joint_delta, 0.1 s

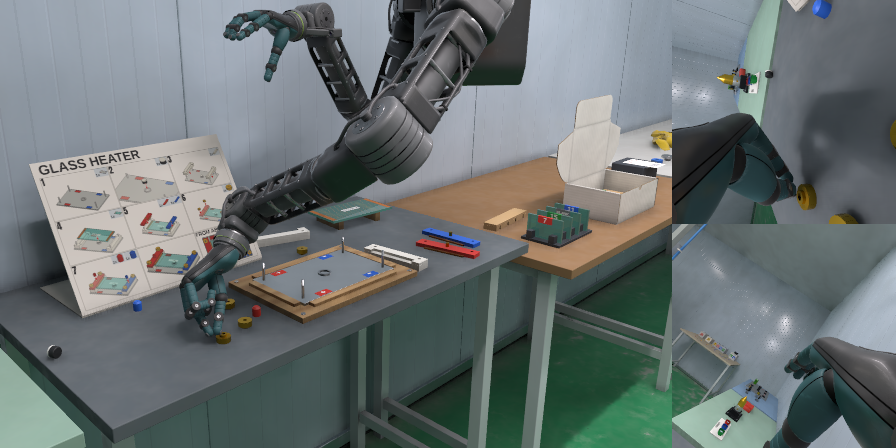R joints 10 6 -27 141 28 -64 -6, 419 42 449, 46 54 -70, 44 54 71, 96, tips 15 -12 123, 21 106 124, 4 106 125, -13 107 122. L joints 40 43 -80 86 5 -87 67, 495 373 27, -21 60 -77, -94 -33 0, 0, tips 15 -39 125, 17 -52 126, 6 -44 75, -10 -40 66. Torso joints 526. Base. Camera 359 1403 546, -7 -95 -31, -100 8 0

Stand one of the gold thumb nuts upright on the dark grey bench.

R499500500501500500500500 L495493499487496508505500t501494498i501506498m500499500r500500499 B500500500
